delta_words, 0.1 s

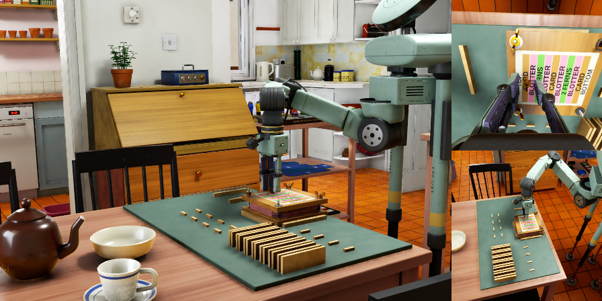R 129 358 1536, 0 100 0, 53 0 -85, 28. Base. Camera 1199, 0 16 99, 100 2 0

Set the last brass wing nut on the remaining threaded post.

R down 5 tipaway 0 B500500500
